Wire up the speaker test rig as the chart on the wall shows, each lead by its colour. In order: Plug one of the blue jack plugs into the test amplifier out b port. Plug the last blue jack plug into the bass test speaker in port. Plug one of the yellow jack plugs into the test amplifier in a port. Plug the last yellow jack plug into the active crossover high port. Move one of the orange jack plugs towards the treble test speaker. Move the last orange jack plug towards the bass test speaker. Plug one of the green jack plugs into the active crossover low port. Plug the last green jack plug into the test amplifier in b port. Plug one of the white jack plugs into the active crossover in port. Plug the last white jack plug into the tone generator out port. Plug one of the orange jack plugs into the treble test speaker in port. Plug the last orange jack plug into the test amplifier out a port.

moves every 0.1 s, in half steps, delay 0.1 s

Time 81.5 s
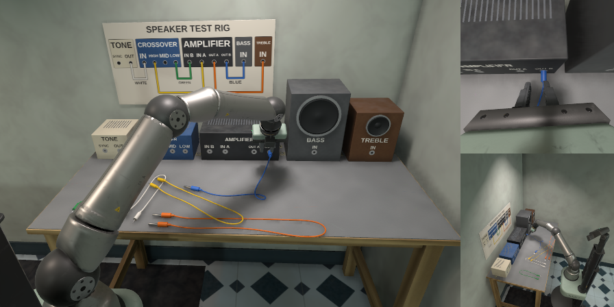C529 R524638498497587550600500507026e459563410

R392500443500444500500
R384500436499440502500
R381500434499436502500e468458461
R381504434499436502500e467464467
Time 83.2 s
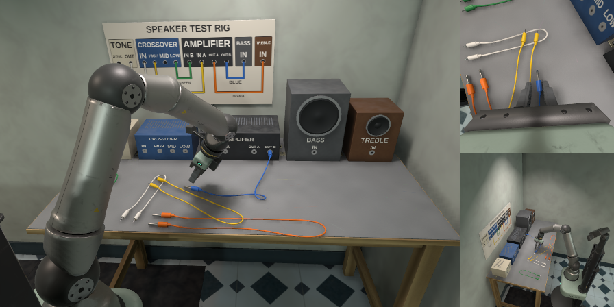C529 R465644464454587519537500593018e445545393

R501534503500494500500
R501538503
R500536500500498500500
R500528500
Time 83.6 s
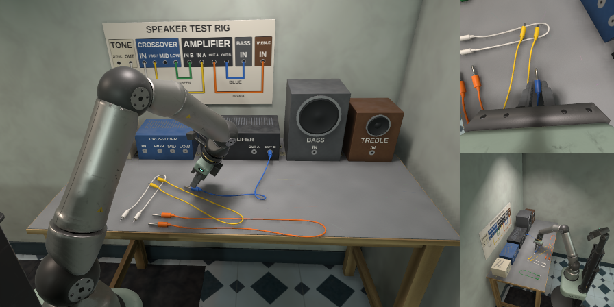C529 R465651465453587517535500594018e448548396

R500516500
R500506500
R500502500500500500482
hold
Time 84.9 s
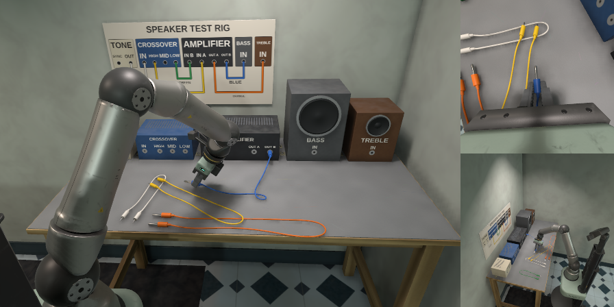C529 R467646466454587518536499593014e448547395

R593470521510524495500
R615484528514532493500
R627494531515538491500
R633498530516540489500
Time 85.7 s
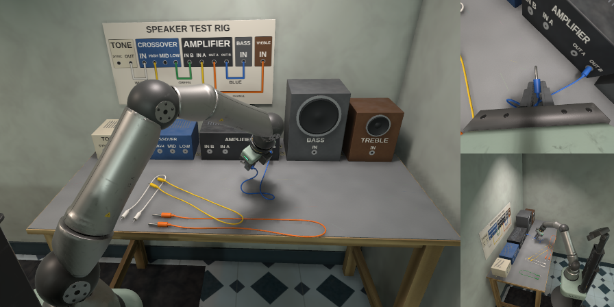C529 R518640478485584552575476562014e463556397

R636500528512542481500
R639500524509542482500
R634500524507542481500
R627502524507542478500
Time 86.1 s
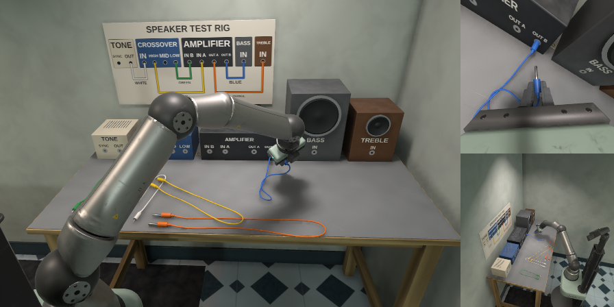C529 R548640484512580558586462534014e470566403

R607508518507542478500
R583518515504540479500
R554524513502536482500
R530524517500528486500
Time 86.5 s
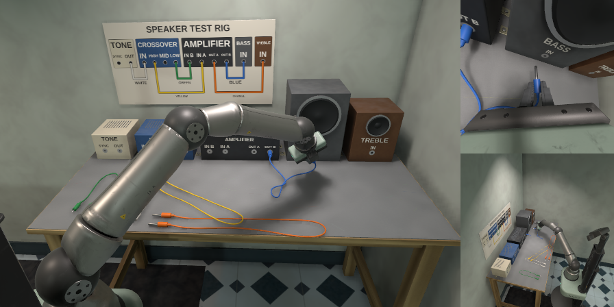C529 R570643487541574553585449507014e471575412

R513518520500520488500
R504514527500512493500
R502506523
R502502515
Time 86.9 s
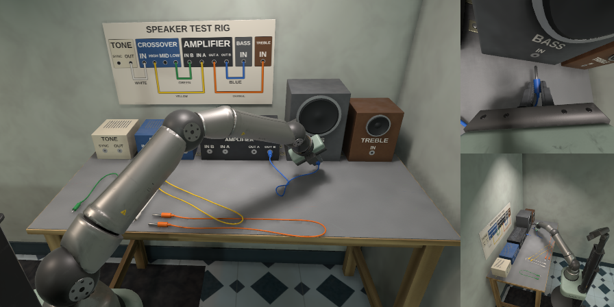C529 R573646492552571547582443496014e468579419

R501500506
hold
hold
hold
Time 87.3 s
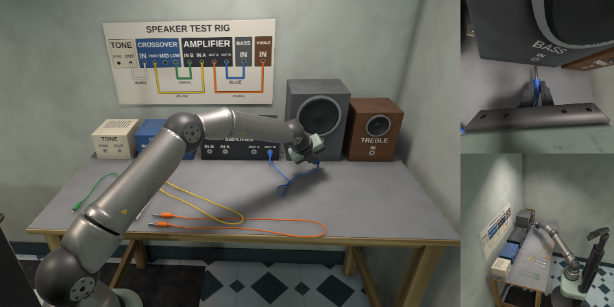C529 R573646493552571547582443496014e469580419

R500500507500502500500
R499498513
R496500517
R500500514
R502500515
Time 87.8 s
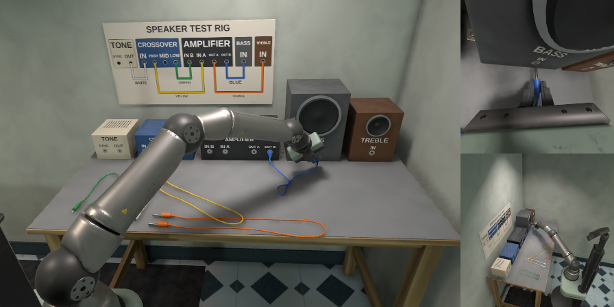C529 R572646496552571547582443495014e468582421

R501500517
R500500522
R501502524
R502502527
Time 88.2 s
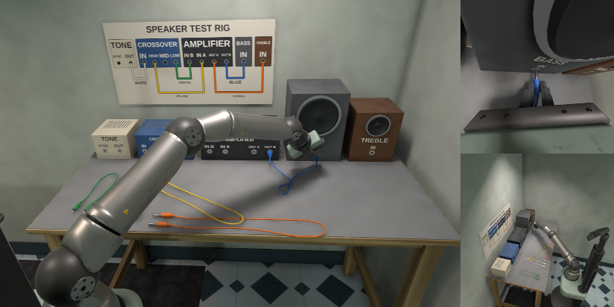C529 R573646500553571546582443495014e469586423

R501502532
R501502529
R501502532
hold
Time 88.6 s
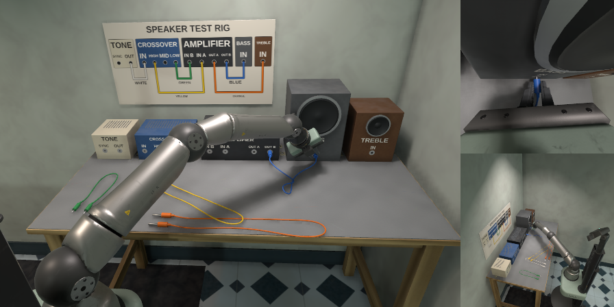C529 R573646504552572546582443495014e470591425

hold
R498502506
R500502500
R498502499
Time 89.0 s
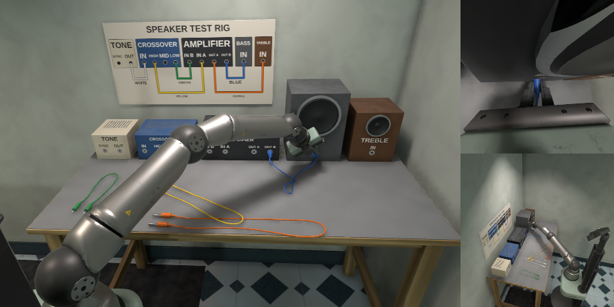C529 R573646504553571546582443495014e469590425

hold
hold
R498502499500498500512
hold
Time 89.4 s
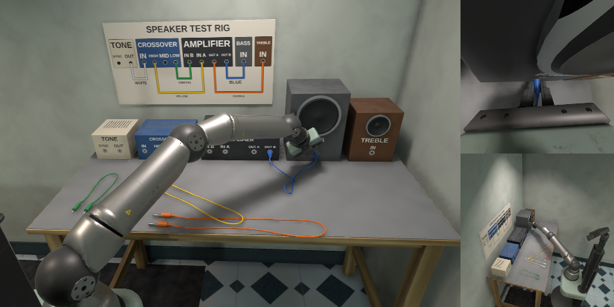C529 R573646504553571547582443495014e469590425

hold
hold
R500498500
R497492498
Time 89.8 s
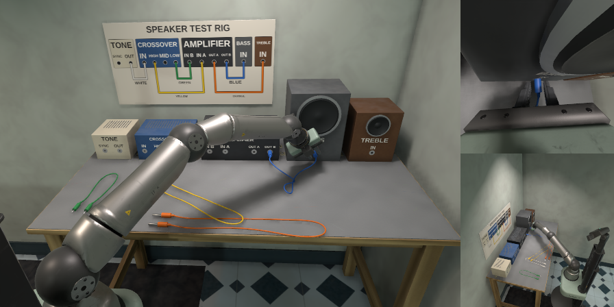C529 R573646504552571547582443495026e469590425

R491484492
R481472485e476464497
R470466481499498502500
R455470481500496504500
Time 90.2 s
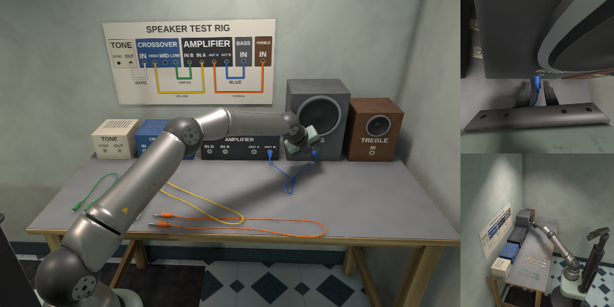C529 R569641501552571547582443496026e465582423

R437480484497490508500
R412492486495484511500
R394498484496480514500
R378502486495476516500
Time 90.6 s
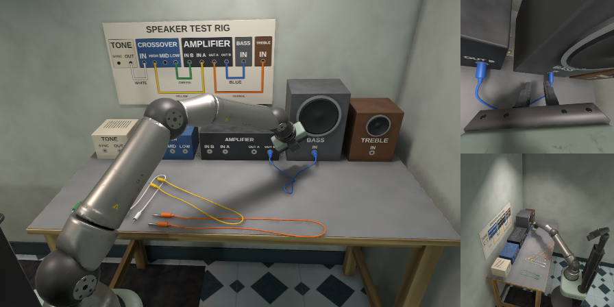C529 R551638498541575551586449506026e457567417

R369502485494474517500e455436462
R364502482491474518500e454444464
R364504482491474518494e457452463
R365504481489472517500e458458466
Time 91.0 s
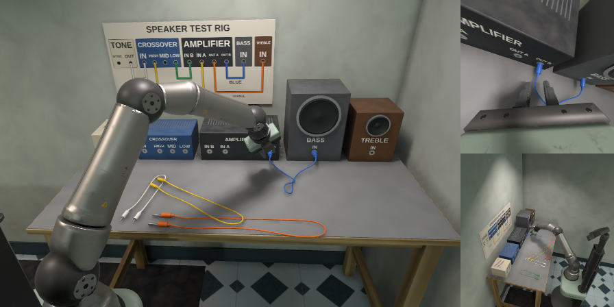C529 R522639494522582553588460525021e447554408

R364502482489472517500
R364502482488472516500
R365504481486472515500
R365506481486472515500
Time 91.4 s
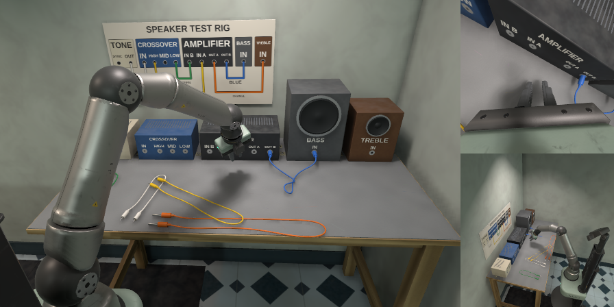C529 R492639489502588548584473547020e438546401

R366508479486472515500
R366508479485472512500
R367508477484472511500
R367510477484472511500
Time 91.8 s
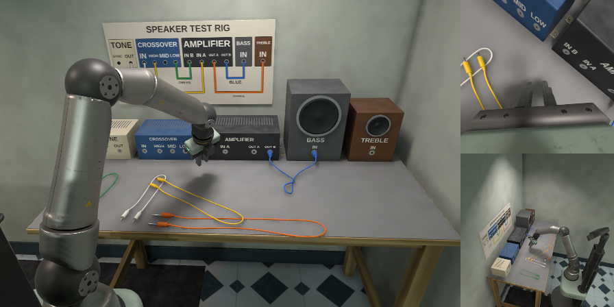C529 R462641484485592537574486566020e430542396

R374512479484472511500
R389510481486476507500
R410508485488480507500
R438504489492486505500
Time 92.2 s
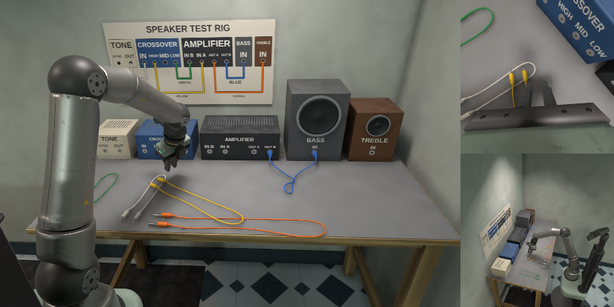C529 R438643480474594523561497579020e425541395

R464504494494492501500
R483502496
R496500500
R500500500499500502500
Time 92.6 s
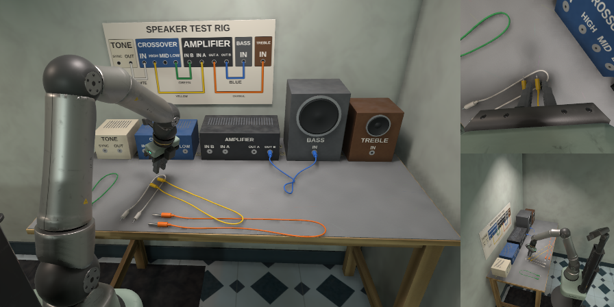C529 R433644479473594520558500581020e424540395

hold
R502500501
hold
R500504500500498500500
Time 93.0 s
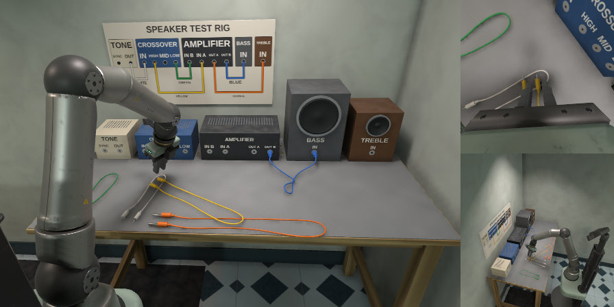C529 R433644479472594520558500581020e424541395

R500512500
R501522498500496500500e497506512
R502530497500494500500
R501534498
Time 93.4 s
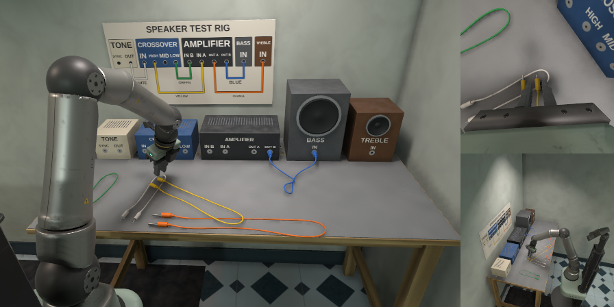C529 R433648479472594519556500583020e424542397

R501534498500498500500
R499526497
R500514500
R500506500
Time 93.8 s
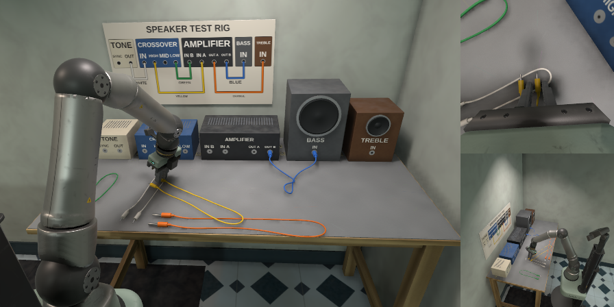C529 R433653478471594518555500584020e425543400

hold
hold
R500500500500500500480
hold
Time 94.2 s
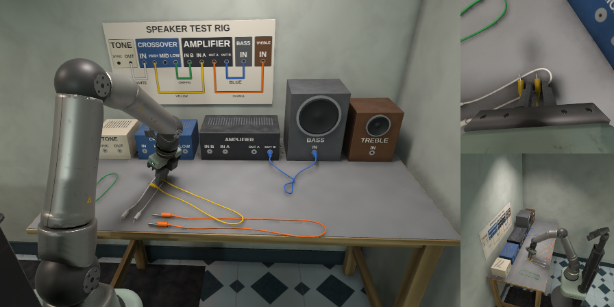C529 R433654478471594518555500584015e426543400

hold
hold
R500498500
R500492500
R500482500
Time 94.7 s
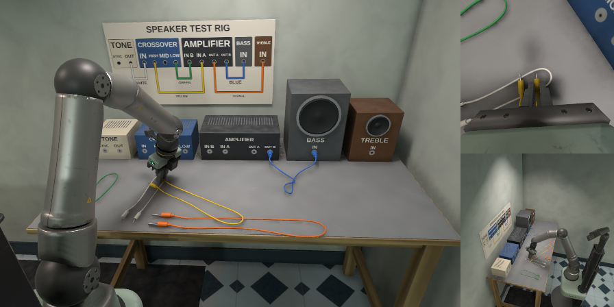C529 R433654478471594518555500584010e425543400

R500466500
R500456500
R500462500
R500476500
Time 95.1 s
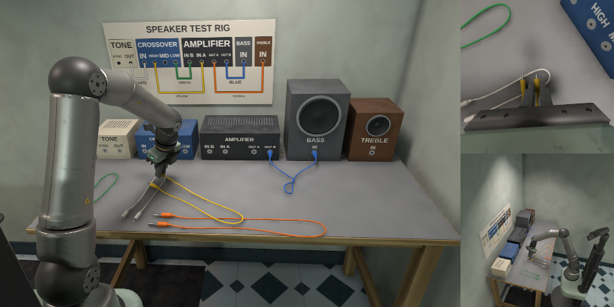C529 R433646478472594518555500584010e424541396

R500488500
hold
hold
R511498505500502500500
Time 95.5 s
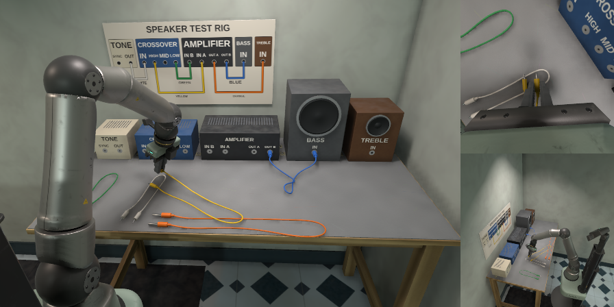C529 R433644478471594518555500584010e424541395

R525496509502506501500
R545492515502514501500
R565488520503524502500
R589486528504536505500
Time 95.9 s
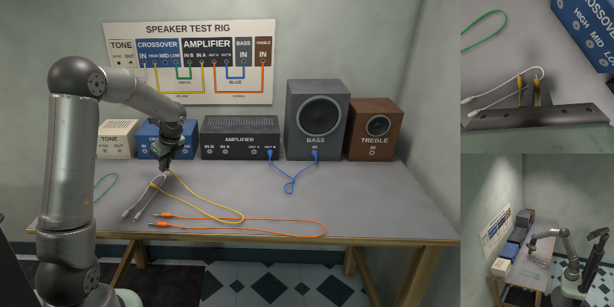C529 R441642481472594521561500579010e427542397

R607486533504544505500
R615490535505548503500
R617492536506552502500
R613498534508554503500
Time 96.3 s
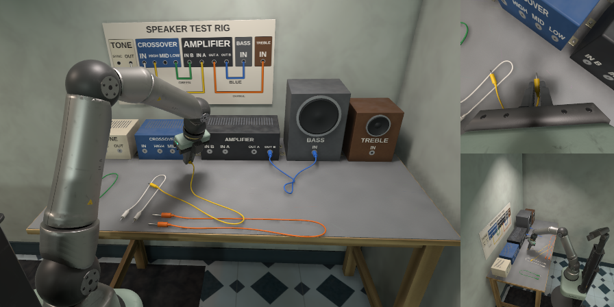C529 R464640488479592533584500554010e433546402

R604506531508554503500
R581514526506552502500
R560520522507548500500
R536524518507542500500
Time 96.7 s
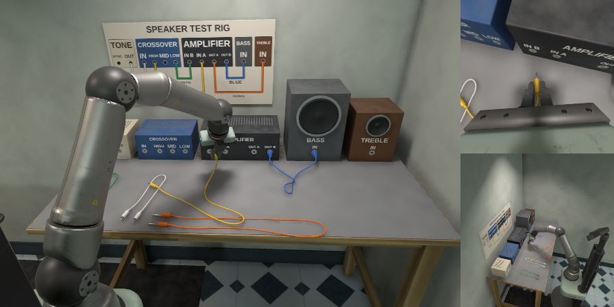C529 R484642495492590543599501517010e437550407

R519524519504534500500e486510522
R507518523503522499500
R503508525501512498500
R503504521
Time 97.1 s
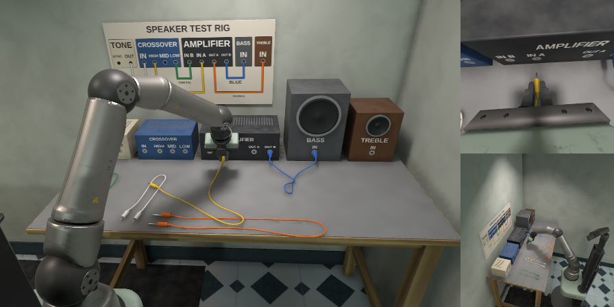C529 R488646499502588547600500495010e435552412

R500502514
R501500506
R499500502
hold
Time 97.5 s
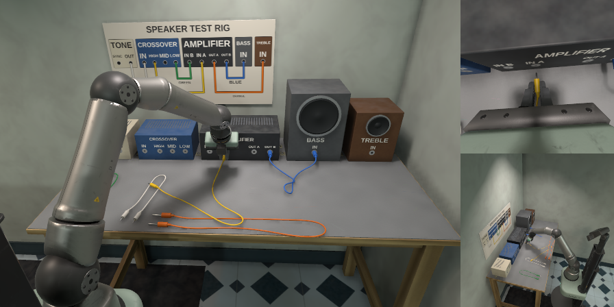C529 R489646502503588547600500494010e435553413

hold
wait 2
R501500506
R503498514
R504500517
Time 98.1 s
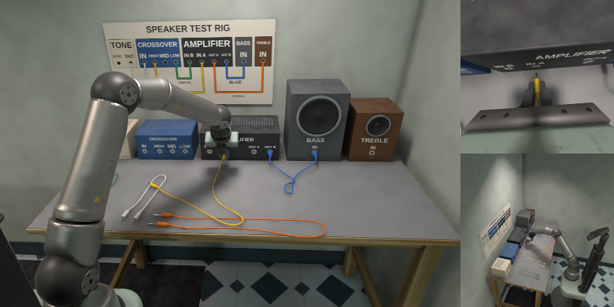C529 R489646504503588547600500494010e435554414

R502500515
R500500514
R500500514
hold
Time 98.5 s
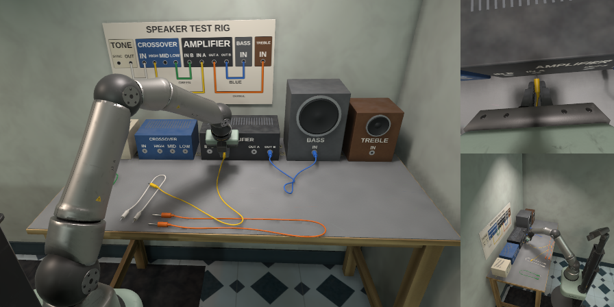C529 R489646506503588547600500494011e436556416

hold
hold
hold
R500500512
R502500520
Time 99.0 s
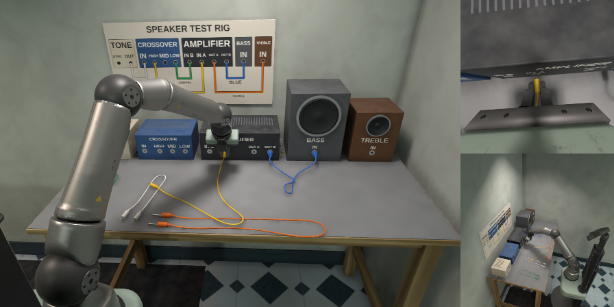C529 R489646507503588547600500494011e436556416

R502502523
R500502522
R502502520
hold
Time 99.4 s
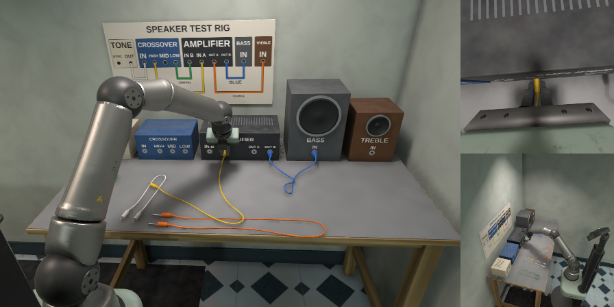C529 R489646509502589546600500494011e436558418

R500500504
R499500497
hold
R499500497
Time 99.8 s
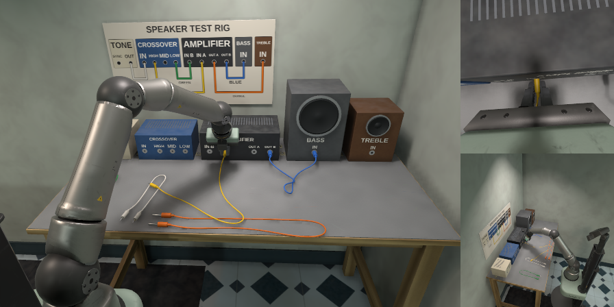C529 R489646509503588547600500494011e436557417

hold
hold
R499500497500500500512
hold
hold
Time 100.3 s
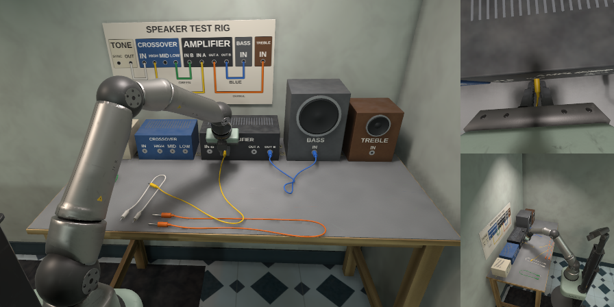C529 R489646509503588547600500494023e436557417

hold
R499498497
R499492494
R499480490
R498468485
